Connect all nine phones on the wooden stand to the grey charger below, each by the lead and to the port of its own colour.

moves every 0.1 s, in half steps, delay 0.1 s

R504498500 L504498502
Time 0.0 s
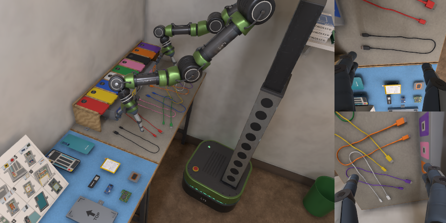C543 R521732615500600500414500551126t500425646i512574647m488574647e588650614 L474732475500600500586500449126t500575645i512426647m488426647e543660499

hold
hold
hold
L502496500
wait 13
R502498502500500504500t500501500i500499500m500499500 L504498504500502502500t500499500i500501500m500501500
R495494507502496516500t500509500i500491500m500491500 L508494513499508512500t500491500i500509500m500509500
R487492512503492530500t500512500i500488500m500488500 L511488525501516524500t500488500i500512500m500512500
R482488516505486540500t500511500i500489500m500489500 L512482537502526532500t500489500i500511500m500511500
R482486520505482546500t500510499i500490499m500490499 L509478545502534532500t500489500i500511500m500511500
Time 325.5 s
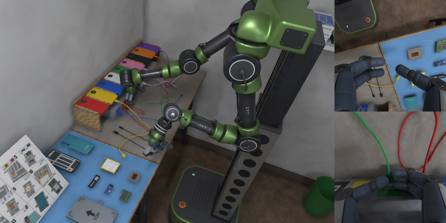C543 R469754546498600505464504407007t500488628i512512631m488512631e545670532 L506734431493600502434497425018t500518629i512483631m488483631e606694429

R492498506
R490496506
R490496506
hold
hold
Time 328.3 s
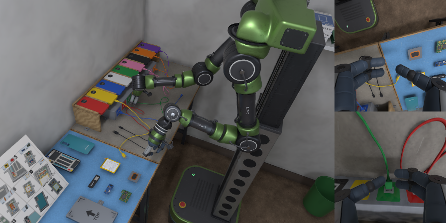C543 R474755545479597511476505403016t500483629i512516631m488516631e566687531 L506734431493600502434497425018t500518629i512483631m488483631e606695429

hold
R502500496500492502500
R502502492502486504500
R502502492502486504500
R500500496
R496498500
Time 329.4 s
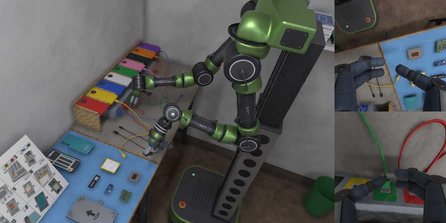C543 R472755544480598509482505402016t500483630i512516631m488516631e565686531 L506733431493600502434497425018t500518629i512483631m488483631e606695429

R482496499500510498500
R478496499500510500500
R476496499
R474494501
hold
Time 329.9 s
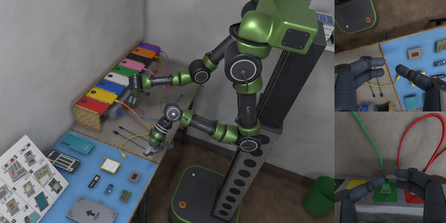C543 R471756543482598510475505403017t500482630i512516631m488516631e560682531 L507733431492600502434497425018t500518629i512483631m488483631e606695429

R480494501
Rt500502500
hold
hold
R496496502
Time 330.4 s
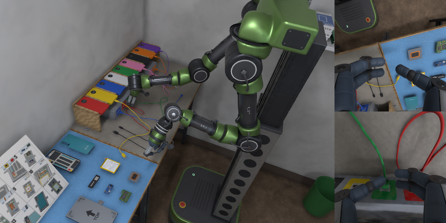C543 R471755543482598510474506403015t500483629i512516631m488516631e559682531 L507733431492600502434496425018t500518629i512483631m488483631e606695429

R510494502t500496501i500504500m500504500
R518478499t500495501
R528458495t500494501m500503500
R555442483500496498500t500497500
R579432472498492496500t500499500
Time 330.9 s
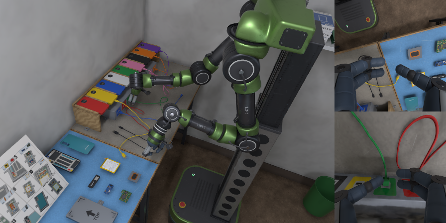C543 R474750542481598510476505403024t500478630i512519631m488520631e566687531 L506734431493600502434497425018t500518629i512483631m488483631e606695429

R588434468496480490500t500501500
R579438470497468484500t500503500i500498500m500498500
R564450469497458482500t500504498i500496499m500497499
R548460464499454486500t500502500i500498500m500498500
R538470462500452490500t500505497i500496498m500496498
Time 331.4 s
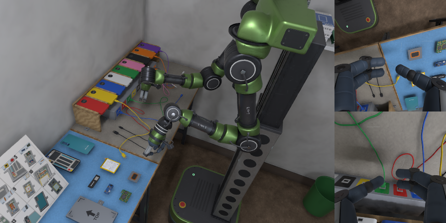C543 R489738535489599505498504400019t500481629i512517631m488518630e579693531 L506734431493600502434497425018t500518629i512483631m488483631e606695429

R534476458500450494500t500500501i500501500m500500501
R532480455500448496500i500501500
R530482455500448498500m500501501
R528482455500450498500
R526484455500450498500
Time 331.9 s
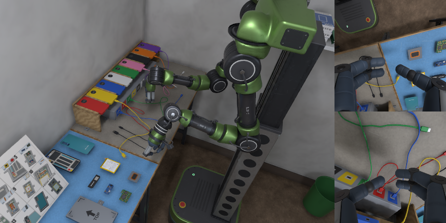C543 R495734526491600501534504406019t500482630i512517630m488517631e588696530 L506733431493600502434497425018t500518629i512483631m488483631e606695429

R526484455500450498500
R526486453500450498500
R526486453500450500500
R526486453500450500500
R524486453498448500500
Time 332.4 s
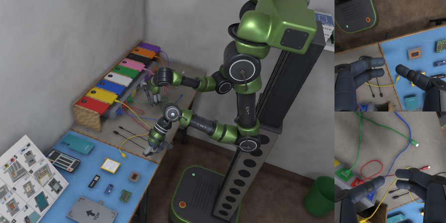C543 R500731517492600499565504424019t500482630i512517630m488517631e595698531 L506734431493600502434497425018t500518629i512483631m488483631e606695429

R524488455498452500500
R515490469498466500500
R511494482500482500500
hold
hold
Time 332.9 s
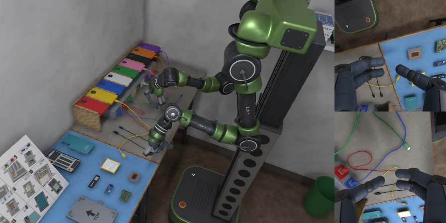C543 R503730510493600497580504440019t500482630i512517630m488517631e598699531 L506734431493600502434497425018t500518629i512483631m488483631e606695429

hold
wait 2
B500503500
B500510500
B500522500
B500533499
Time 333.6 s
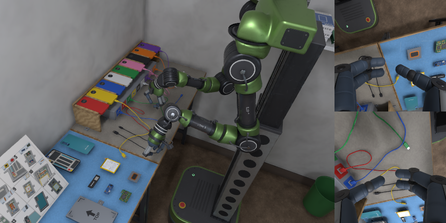C543 R502730509493600496580504440019t500482630i512517630m488517631e597699527 L506733429492600502434496425018t500518629i512483631m488483631e604695425

B500543499
B500551500
B500556500
B501558499
B501558499
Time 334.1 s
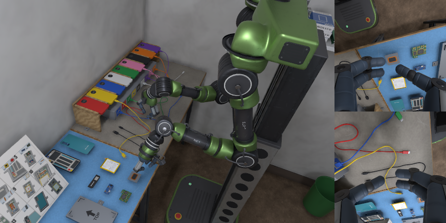C543 R492730484493600497580504440019t500482630i512517630m488517631e587699501 L496734404493600502434497425018t500518629i512483631m488483631e594695399

B500556499
B500552499
B500546500
B500538500
B500527500
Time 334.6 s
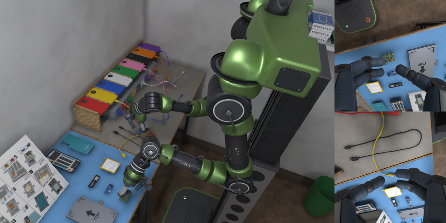C543 R481730457493600497580504440019t500482630i512517630m488517631e577699476 L485734378493600502434497425018t500518629i512483631m488483631e584695374

B500516499
hold
hold
hold
hold
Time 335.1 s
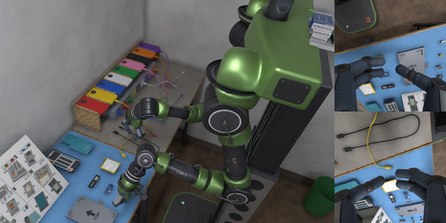C543 R480730453493600497580504440019t500482630i512517630m488517631e576699473 L483733374493600502433496426018t500518629i512483631m488483631e582695370

hold
hold
hold
hold
hold
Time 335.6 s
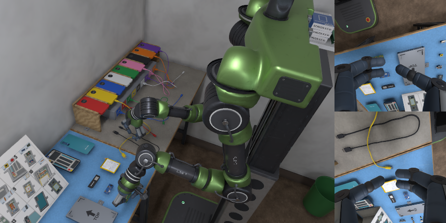C543 R479730452493600497580504440019t500482630i512517630m488517631e575699473 L483734373493600502433497426018t500518629i512483631m488483631e582695370

R492510506500484500500
R480520507500468500500
R470530509500456500500
R466534509500450500500
R464536511498450502500
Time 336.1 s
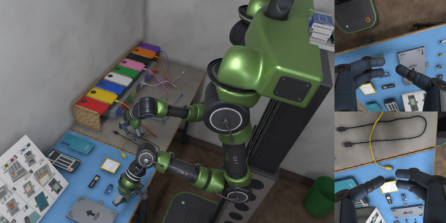C543 R476733453494600496589503454019t500482630i512517630m488517631e575699473 L483734373493600502433497426018t500518629i512483631m488483631e582695370

R466540511498450502500
R465544513498450502500
R466548511500450502500
R466558511500450502500
R468564505500456502500
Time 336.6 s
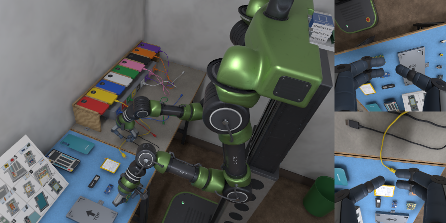C543 R468742456496600493599503489019t500482630i512517630m488517631e571698475 L483734373493600502433497426018t500518629i512483631m488483631e582695370

R478550503500470502500
hold
R498508500500494500500
hold
hold
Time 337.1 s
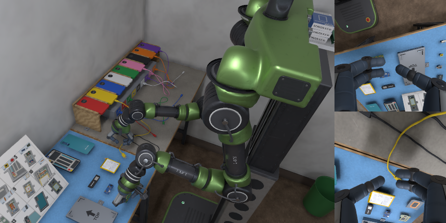C543 R464750456497600493600503506019t500482630i512517630m488517631e569697475 L483734373493600502433497426018t500518629i512483631m488483631e582695370

hold
hold
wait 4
R498518504500512502500
R494540506500524502500
R492558508500532502500
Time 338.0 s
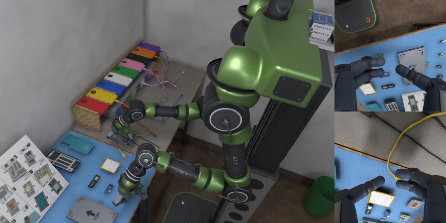C543 R464753456497600493600503501019t500482630i512517630m488517631e569697475 L483734373493600502433497426018t500518629i512483631m488483631e582695370

R492562506500530502500
R496554504
R500544502500510500500
R502526502
hold
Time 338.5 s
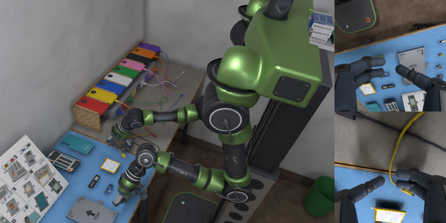C543 R462763457495600494599504487019t500482630i512517630m488517631e567697474 L483734373493600502433497426018t500518629i512483631m488483631e582695370

R502504500
Rt500504500i500496500m500496500
Rt500505500i500495500m500495500
Rt500505500m500495500
Rt500505500i500495500m500495500
